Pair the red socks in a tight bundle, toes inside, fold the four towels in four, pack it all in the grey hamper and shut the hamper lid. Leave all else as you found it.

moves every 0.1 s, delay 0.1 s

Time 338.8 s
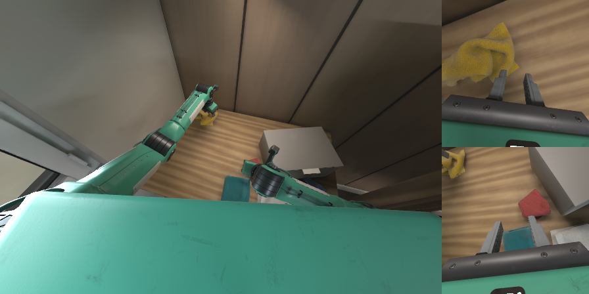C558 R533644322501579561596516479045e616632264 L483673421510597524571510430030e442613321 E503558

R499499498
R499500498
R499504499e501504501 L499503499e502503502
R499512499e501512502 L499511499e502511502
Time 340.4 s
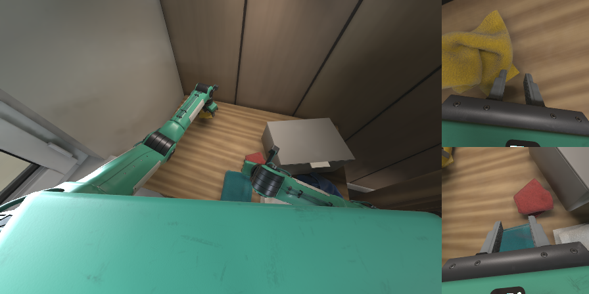C558 R533644322501579561596516479045e616632264 L483672421510597524571510430030e442613321 E503558

L499507498
L499513498500500500497
L499514498
L499510498500500500506
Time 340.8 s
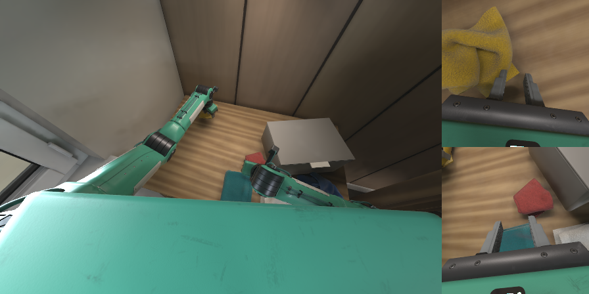C558 R533644322501579561596516479045e616632264 L483676421510597524571510430027e443613321 E503558

L498505499
L497501501501500500506
L497500502
L497500501
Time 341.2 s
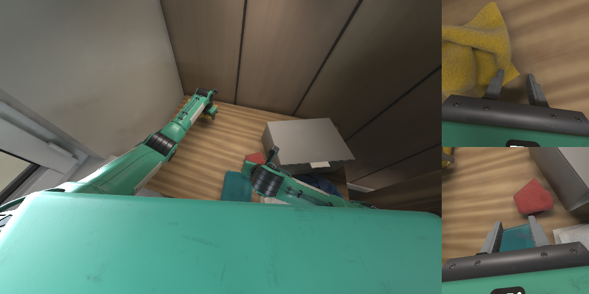C558 R533644322501579561596516479045e616632264 L482679421510597524571510430039e443613321 E503558

L498502500
L499504499
L500503499
hold
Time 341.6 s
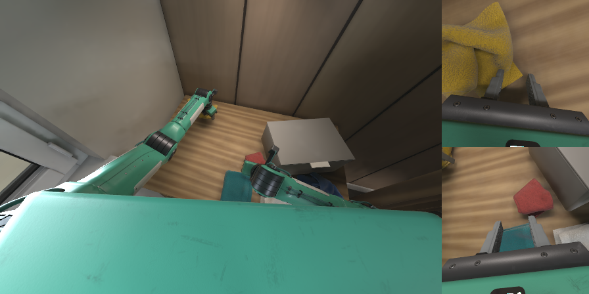C558 R533644322501579561596516479045e616632264 L482680421510596525571511430039e444613322 E503558

hold
L499500498
L499499498
L499493499
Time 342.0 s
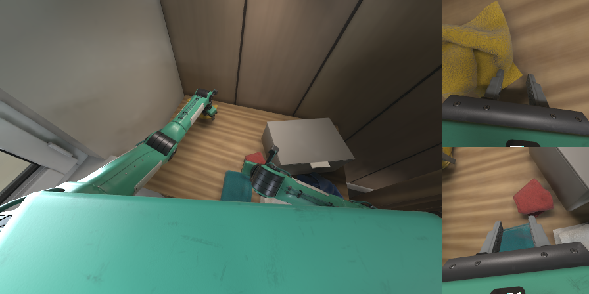C558 R533644322501579561596516479045e616632264 L482680421510596525571511430039e444613322 E503558

L499486499500500500497
L500485499
L500489498500500500492
L501493497
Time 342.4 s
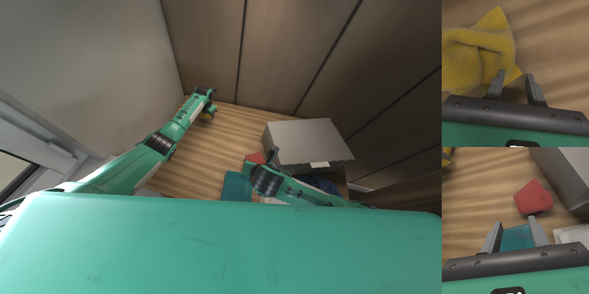C558 R533644322501579561596516479045e616632264 L482676421509596525571511430029e443613321 E503558

L502496496500500499491
L504497495
L504498494
L503498496
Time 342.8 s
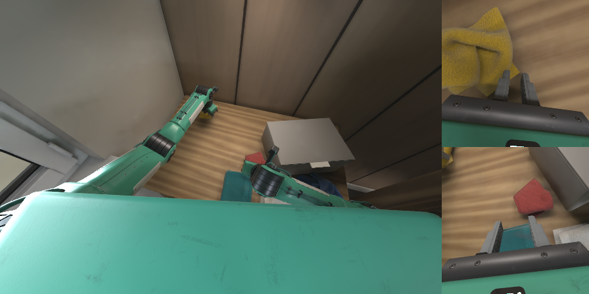C558 R533644322501579561596516479045e616632264 L483675420510596525571510430019e442614321 E503558

hold
hold
hold
L501502497
L502506496
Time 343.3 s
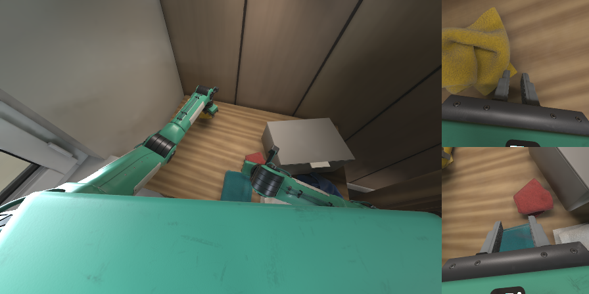C558 R533644322501579561596516479045e616632264 L484675420510596524571510430019e442615320 E503558

L501509497
L500509498500500500503
L499507499
L500505499500500500505
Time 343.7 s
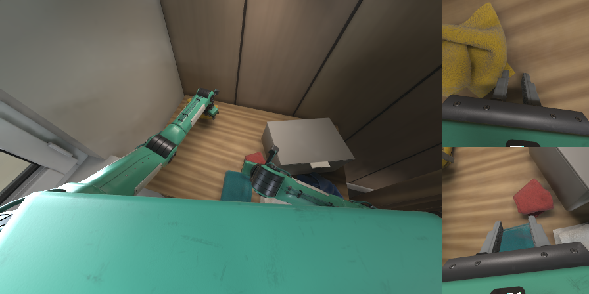C558 R533644322501579561596516479045e616632264 L484679419510596524571510430022e443615320 E503558

L499502500
L498500500500500500506
L496498501
L495498502500500500507
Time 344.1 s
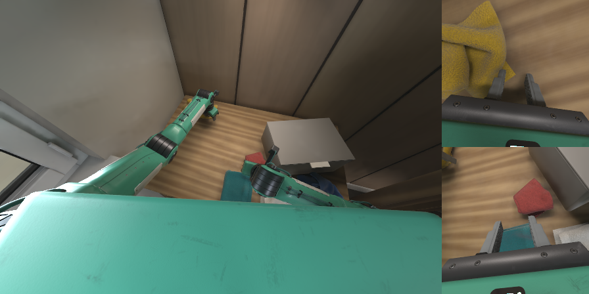C558 R533644322501579561596516479045e616632264 L484680419510596524571510430033e444615320 E503558

L495498504
L495499504
hold
hold
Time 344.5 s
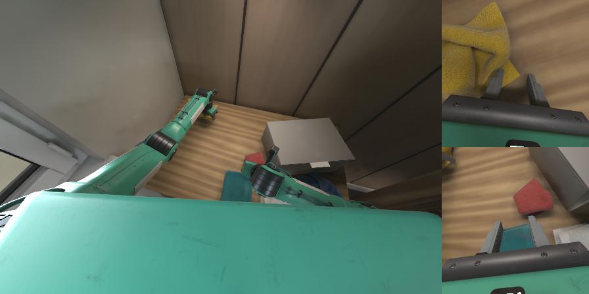C558 R533644322501579561596516479045e616632264 L482680421510597524571510430040e444613321 E503558

hold
L499501499
L499503499
hold
hold
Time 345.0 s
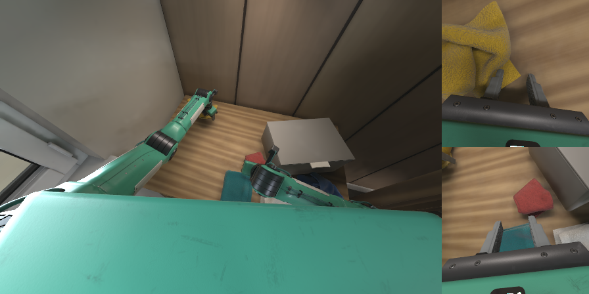C558 R533644322501579561596516479045e616632264 L482680421510597524571510430040e444613322 E503558

hold
L499501499
L499501499500500500493
L498501500
L498500500500500500493
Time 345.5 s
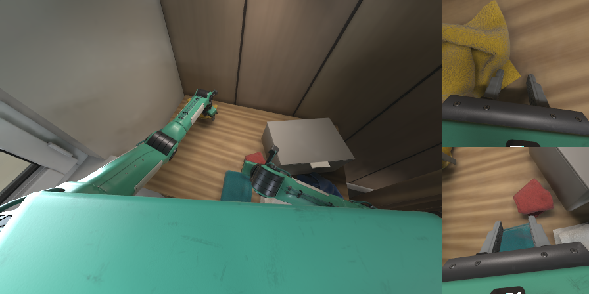C558 R533644322501579561596516479045e616632264 L482681421510597524571510430034e444612322 E503558

L498499500
L498499500500500500490
L498499501500500500490
L498499500500500500496
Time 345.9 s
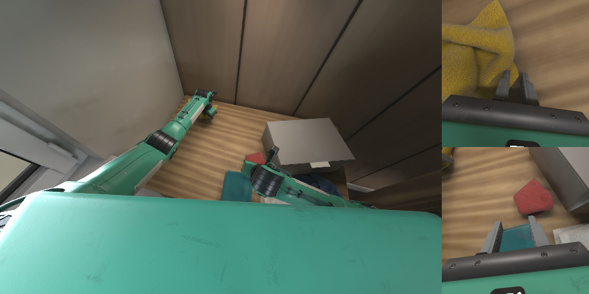C558 R533644322501579561596516479045e616632264 L481681422510597524571510430017e445612322 E503558

L498499500
L497500500500500500493
L498499501500500500493
L498500500
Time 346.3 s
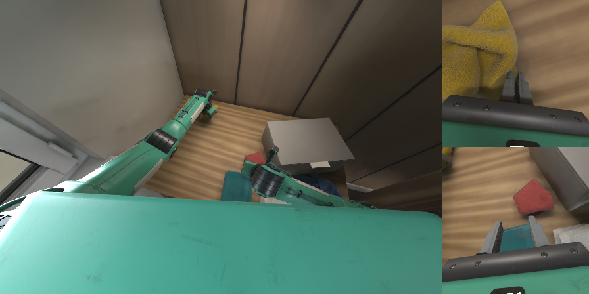C558 R533644322501579561596516479045e616632264 L481681423510597524571510430004e445611323 E503558

L499500499500500500495
hold
hold
L499499499
R499496499e501496500 L499496499e501495501
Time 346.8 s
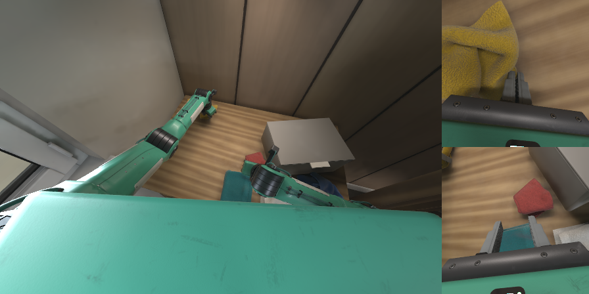C558 R533644322501579561596516479045e616632264 L481681423510597524571510430003e445610323 E503558

R499490499e501491500 L499491498e501490501
R499484499e501484500 L499484498e501483501
R499479499e500480501 L499477499e501477502
R499474499e499478502 L499472499e500476502
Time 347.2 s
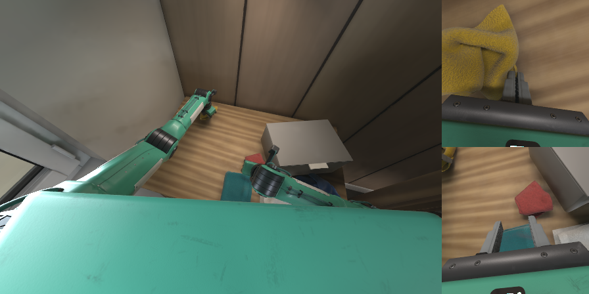C558 R533644322501579561596516479045e616633264 L481681423510597524571510430003e445612323 E503558

R500472499e499478503 L500472499e500476501
R499476499e500478501 L500477498e502477501
R499477499e500478501 L500477499e502476501
R499479499e501478500 L500478499e503476502
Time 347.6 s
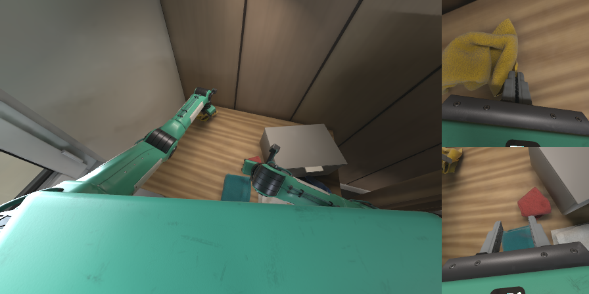C558 R533642322501579561596516479045e616633265 L481680423510597524571510430003e444612323 E503558

R499478499e501478500 L499477499e502476502
R499478498e501478500 L499477498e502476501
R499477499e500478500 L499476498e502476501
R499478499e501478500 L499477499e502475502
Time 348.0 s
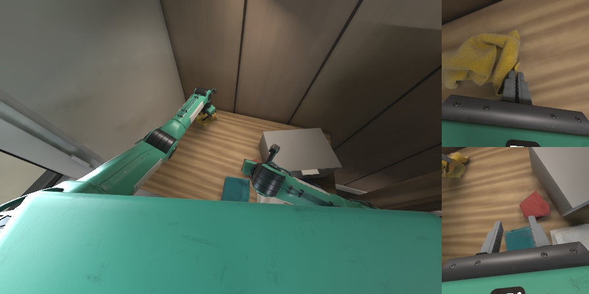C558 R533642322501579561596516479045e616633265 L481680423510597524571510430003e444612323 E503558

R500480499e501478500 L500479499e503475502
R500479499e501478500 L500478499e502476502
R499479499e501479500 L500478498e502477501
R499478499e500479501 L499478498e502476502
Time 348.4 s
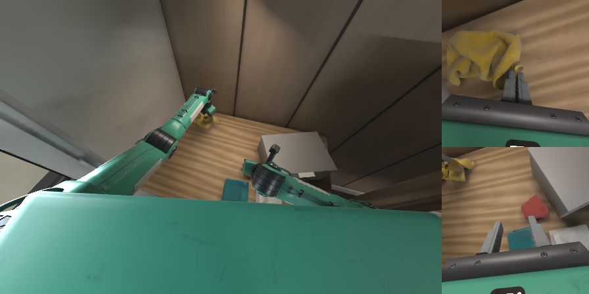C558 R533642322501579561596516479045e616633265 L481680423510597524571510430003e444612323 E503558

R499479499e500478500 L499479498e502476502
R499479499e501478500 L499478499e503475502
R499482499e502478499 L499481499e504475502
R499488499e502482498 L500487499e505478502
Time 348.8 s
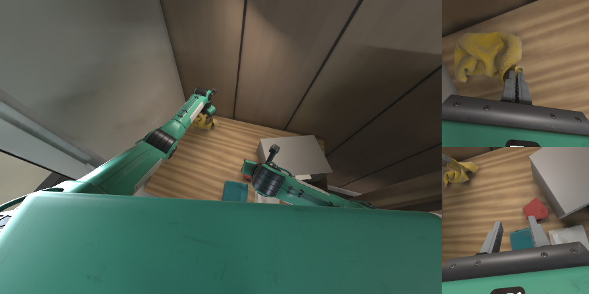C558 R533643322501579561596516479045e616633265 L481680423510597524571510430003e444612323 E503558

Re502490499 Le504487502
R500498498 L499498498
hold
hold
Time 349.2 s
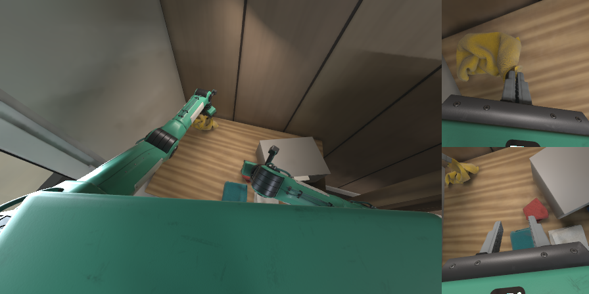C558 R533644322501579561596516479045e616632264 L481682423510597524571510430003e445610323 E503558

hold
R499499499
hold
hold
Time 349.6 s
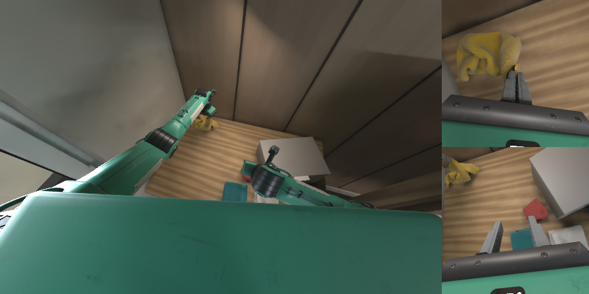C558 R533644322501579561596516479045e616632264 L481681423510597524571510430003e445611323 E503558

hold
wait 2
L499485496502498496500
L498471493504495492500
L496465490504493490500
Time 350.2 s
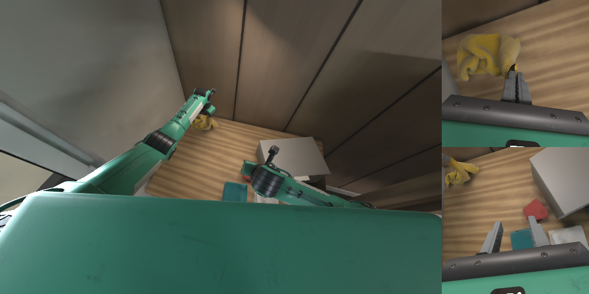C558 R533644322501579561596516479045e616632264 L480678422512596526573509432003e443612322 E503558

L496465489504492490500
L497465489504493491500
L498466489504493491500
L498466489504493490500
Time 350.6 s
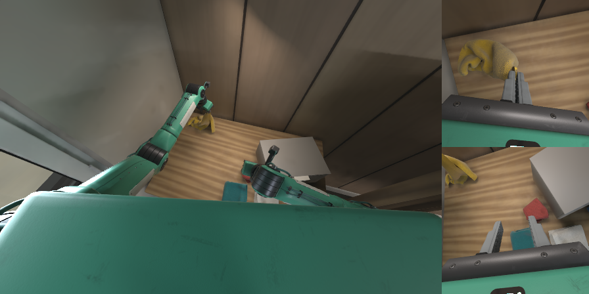C558 R533644322501579561596516479045e617632264 L480664419521592534580503440002e434621315 E503558

L498466488503493490500
L498465486502492489500
L499465485501492488500
L501466483499493486500
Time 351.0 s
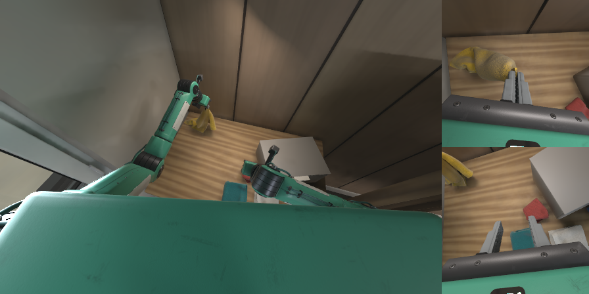C558 R533644322501579561596516479045e616632264 L479650414530586540586493450002e430627309 E503558

L503465482498493485500
L505464480498492484500
L506464478498492484500
L508465477498493485500
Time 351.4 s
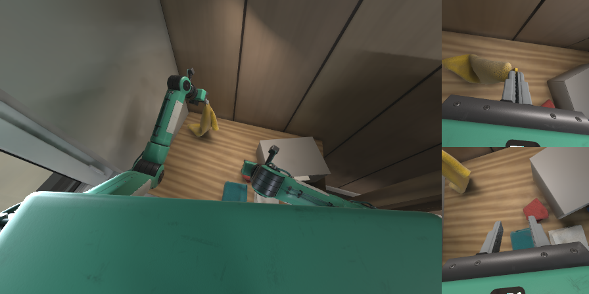C558 R533644322501579561596516479045e617632264 L481636407544579543588473460002e430631304 E503558

L508466477498493485500
L509466477498493485500
L508468478498492484500
L507469479498493485500
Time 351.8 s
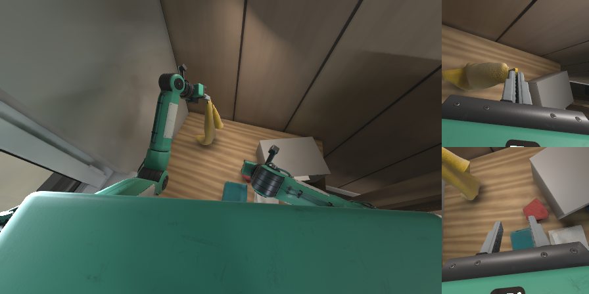C558 R533644322501579561596516479045e616632264 L484622398555570546584454470002e434635299 E503558

L507471480497495486500
L506471482497497488500
L506473483496498488500
L506474483496498488500
